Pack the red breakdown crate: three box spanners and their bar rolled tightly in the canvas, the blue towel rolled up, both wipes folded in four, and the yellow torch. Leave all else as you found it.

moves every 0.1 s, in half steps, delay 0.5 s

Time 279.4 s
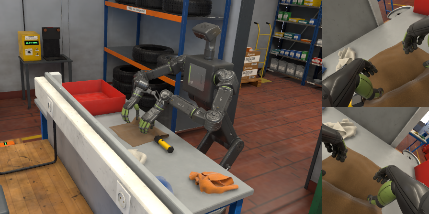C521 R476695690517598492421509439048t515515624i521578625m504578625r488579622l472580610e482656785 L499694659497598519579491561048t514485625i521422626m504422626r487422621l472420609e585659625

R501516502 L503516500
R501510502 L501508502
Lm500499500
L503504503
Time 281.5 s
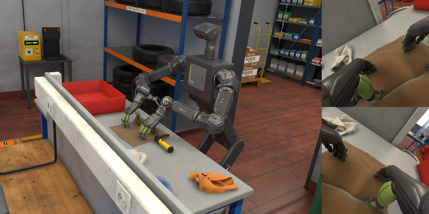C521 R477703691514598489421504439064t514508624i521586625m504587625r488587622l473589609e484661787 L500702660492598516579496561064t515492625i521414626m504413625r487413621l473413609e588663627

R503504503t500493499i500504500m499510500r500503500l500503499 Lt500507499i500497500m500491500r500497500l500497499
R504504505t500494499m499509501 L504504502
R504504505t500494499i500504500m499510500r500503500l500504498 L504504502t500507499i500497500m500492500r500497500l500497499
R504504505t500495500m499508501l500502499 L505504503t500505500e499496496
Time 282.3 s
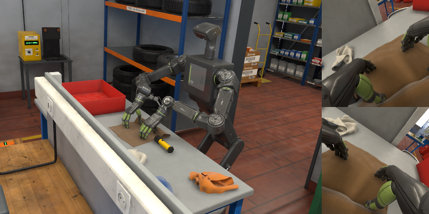C521 R478703692513598488421503439080t515499624i521593625m504596625r487593622l473594607e484661788 L501702661492598516579497561081t515501624i521407625m504404625r487407621l472405607e589664627

R504504505m500506500r500502500 L505504503
Rt500503501i499497501m500501500r500496500l500496502 Li500501500m500496500r500503500l499500500
Rt500509502i499495501m500497500 Lt500494502i500504501m500502500r500505500l500502501
Rt500513502i499493501m500496500 Lt500487503i500507501m500505500
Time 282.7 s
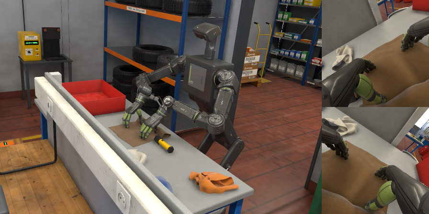C521 R479703692512598488421502439088t515495625i521597625m504601625r487596622l473597606e484662789 L502702662492598516579497561087t515504624i521404625m504402625r487404621l473404606e589663626

Rt500513501i500494500m500495500 Lt500485502i500507501m500505500r500503500
L504504502t500488501m500505500
Rt499490498i501507499m500497500r500505500l500504498 Li500503500
R505502503 Lt500512498i500492499m500501501r500495500l500496498
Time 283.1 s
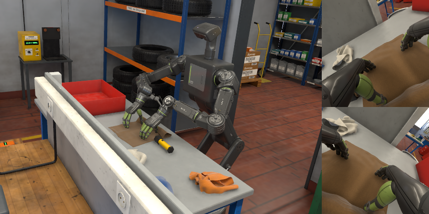C521 R479703692512598488421502439092t515494624i521599625m504603626r487598622l472599605e485662789 L502702662491598516579497561092t515507624i521402625m504399626r487401621l473403606e589663626

Ri500507499r500504500
Rm499497501
hold
Ll499497499
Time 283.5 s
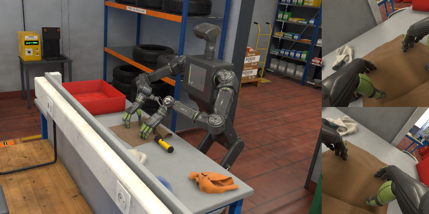C521 R479703692512598488421502439072t516508626i521590626m504600625r487594622l472595607e485662789 L502702662491598516579497561073t515493627i521409627m504401625r487406621l473405607e589663626

hold
Rt501502500i500498500m500495501r500498500l500501500 Lt500499500i500502500m499503500r500502500l499499500
R501492502t501505501i500497501m500498501r500494500l500498501e494488499 L503494500500500500500t500495501m500502500r500505500l500503501
R501478502t501511501i500495501m500496500 L503480500t500487501i500506501m500504500
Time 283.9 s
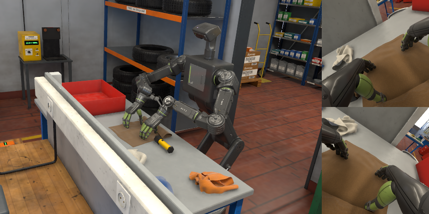C521 R479703692512598488421502439088t514496624i521598625m504600625r487599622l473596606e485662789 L502702662491598516579497561087t515503625i521402626m504401625r487402621l473404607e589663626

R507462505498500501500t500517501i500491501m500496500r500495500l500497501 L505462503498500501500t500479501i500510501m500506500r500504500l500502501
R514456511497500505500t500499500i500501500m500500499r500499500l500499500 L514454511495500504500l499500500
R526456520494500508500t500497499i500499499m500496500r500498500l500499501 L528456521494500508500t500504499i500501499m500505500r500502500
R540464530492500509500t500497499i500503499m500499500r500497500l500498501 L540464530493500511500t500509499i500496499m500501500r500505500l500503501
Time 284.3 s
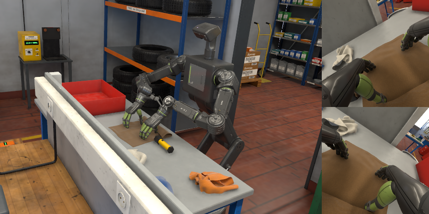C521 R479703692512598488421502439088t515496624i521598625m504599625r487598622l473597606e485662789 L502702662491598516579497561088t515504625i521402626m504401625r487402621l472402606e589663626

R549476538490500513500t500508500i500497500m500497500 L549478538492500512500t500502499i500500499m500503500r500504500l500502501
R553490542490500513500t500503500i500496500m500495500r500496500l500496501 L554490541490500513500t500501499i500503500m500504500r500504500l500503501
R550504539490500513500l500497501 L552502538490500513500t500498500i500502500m500502500e515518506
R545514533492500512500t500499499m500495500 L543512534490500510500t500502500i500501500m500501500e512518506
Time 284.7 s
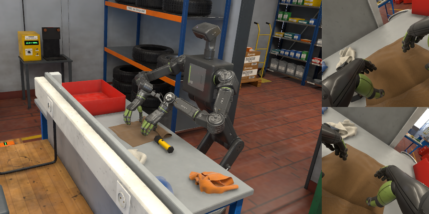C521 R480698693512598487421502439069t515508625i521591626m504595625r487592622l473594607e483659790 L503697662491598514579499561067t515489626i521410627m504406625r487407621l473407608e588661625

R536518525494500508500i500501500m500499500 L533520525494500508500t500498500l500501500
R524522517495500507500t500507500i500498500m500499500r500499500l500499500 L522522518495500507500t500501500m500501500r500501500
R514524511497498505500t500501500i500501500 L517524512497500505500t500499500i500501500
R508524506498500504500t500499500i500497500m500499500e507506512 L511524507497500503500t500502500
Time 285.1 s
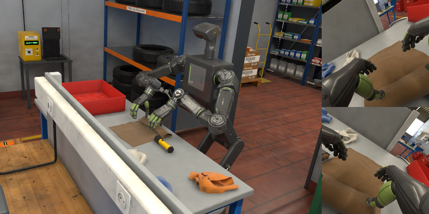C521 R490692701502598480421489440068t515508625i521591626m504592625r487589622l473591608e485660798 L513691670481598507579511561065t515491625i521411626m504410625r487411621l472409609e591664626

R505522503498500501500m500499500 L505522503497500503500t500497500i500501500m500501500
R502520499498500501500 L501520502t500492499i500504500m500502500
R500512500 L500512500t500488499i500506500m500503500
Lt500504500i500500499m500501500
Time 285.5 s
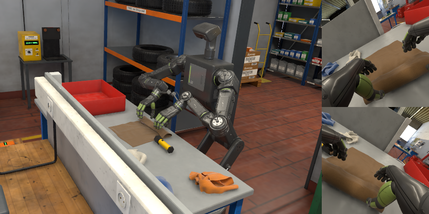C521 R497696706495597474422480441065t515508624i521589626m504588625r488587622l473589609e489664803 L520695675474596502578520560064t515491625i521412626m504411625r487413621l472411609e595668627

Li500498500
hold
hold
R500498500498500501500t500501500i500498500m500498500r500499500l500499500 L500498500r500503500l500502500
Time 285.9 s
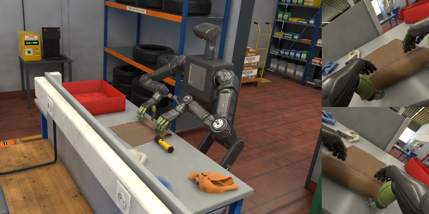C521 R498700707493596473423478441064t515508624i521587626m504587625r488587622l473589609e491666805 L521699676472596500577523559063t515491625i521413626m504412625r487413621l472411609e597670629

Rt500506500m500499500r500495500l500495500 L500498500498500501500t500496500i500503500m500501500l500504500
R500498500497500503500t500512500i500496500m500497500 L500498500498500504500t500497500m500502500l500502500
Rt501518499i500492500m500495500r500495500l500496500 L500498500t500496500i500502500r500502500l500502500
R502496499500500503500t501517498i500491499m500494499r500496500l500497500 L502498499498500501500i500502500m500503500
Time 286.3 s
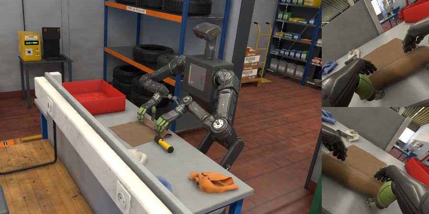C521 R498701707493596473423478441064t515508624i521587626m504587625r488587622l473589609e491666805 L521700676472596500577523559063t515492625i521414625m504414625r487413621l472411609e597670629

R499496498i500492499m500494499r500495500l500495500 L499496498498500501500t500496500i500503500m500501500r500502500l500502500
Rt499488501i500503500m500499500r500501500l500501500 Lt500498500m500503500
R499498498t498483502i500504501m500500501r500501500l500501500 L499496498t500495500i500502500m500502500r500503500l500502500
R499498498t498482502 Lt500499500m500503500r500502500
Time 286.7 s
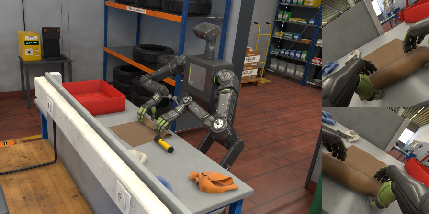C521 R497701706492596472423476441057t515512624i521584626m504585625r488583622l473584609e492666806 L521700676471596499577524559060t515490625i521416626m504415625r487416621l472415609e597670629

R499496498502500499500t500497500i500499500m500499500r500499500l500499500 L500498500502500499500t500495500i500503500m500501500r500506500l500505500
Rt501503500 L499498498t499499500i500502500m500503500r500502500l500502500
R500498500500500497500i500497500m500497500r500498500l500498500 L499496498502500499500t500495499i500503500m500502500r500505500l500505500
R499498498502500496500i500499500m500499500r500498500 L500496497502500496500t500499500m500503500r500500501l501500500
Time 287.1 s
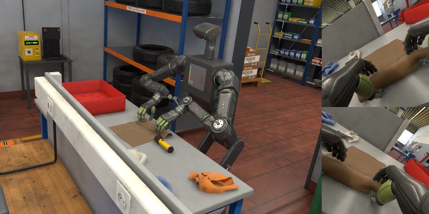C521 R497701706491595471423475441035t516527623i521576625m504579624r488579622l473580609e492666806 L520700676470595499577525559055t515488625i521418626m504417625r487417621l472416609e597670629

R499496498503500497500t500507499i500496500m500498500r500493500l500493500 L499496498502500496500t500495499i500503500m500501500r500504500l500504500
R502496499503500495500t500503500i500498500 L499498498503500495500t500501500i500501500r500501500l500501500
R499496498505500493500t500508499i500495499m500498500r500494500 L500498500505500493500t500499500r500503500l500503500
R499496498505500493500t500502500i500498500m500499500r500496500l500497500 L500496500505500493500i500501500m500502500r500499500l500499500
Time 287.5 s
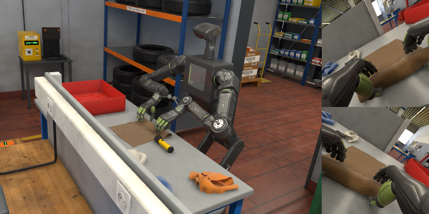C521 R496701706491596472423476441052t515512625i521579626m504579625r488580622l472582609e491666805 L520700675470596499577524559049t515484625i521421626m504419625r487422621l472420609e597670629

R500496500505500493500t500506499i500496499m500498500l500497500 L499496498505500493500m499500500r500501500l500501500
R500496500506500492500t500505499i500496500m500497500r500497500l500497500 L499496498506500492500t500495500i500503500m500501500r500503500l500503500
R500496497506500492500i500497500r500497500 L499496498506500492500t500499500i500502500m500503500r500501500l501500500
R500498497506500492500t500501500r500496500l500498500 L499496498506500492500t500496500i500503500m500502500r500504500l500504500
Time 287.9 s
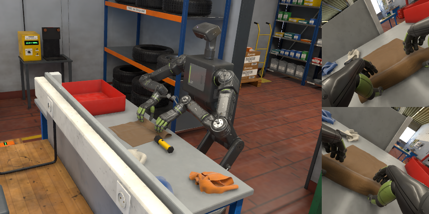C521 R496700706495596474422480440044t515518624i521576626m504577625r488574622l472576609e490665804 L519700675474596501578520560044t515482624i521424626m504422625r487425622l472423609e596669628

R500496500506500492500i500499500m500499500l500497500 L500496500506500492500t500501500i501500500m500502500r500498500l500498500
Rm500499500r500496499 Li500499500m500501500
Li500499500
R503500500t500499500 L503498500
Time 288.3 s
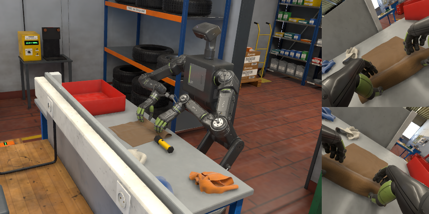C521 R496700705500598478421486440035t515523624i521572625m504575625r488572622l472572609e489664803 L519699675479598506579513560043t515481624i521425626m504423625r487426622l472424609e595668628

Rr500498500
hold
hold
R503500500i500501500 Le499494496
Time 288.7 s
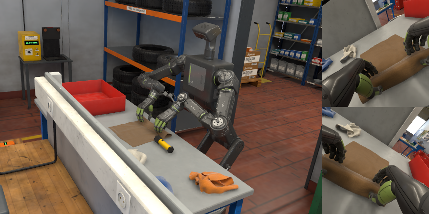C521 R495700705505598482421493439033t515523624i521570625m504573625r487569622l472570609e488663801 L519699675484598510579507561039t515479625i521427626m504425625r487427622l472425609e594667627

L503500500
R503500500
hold
hold
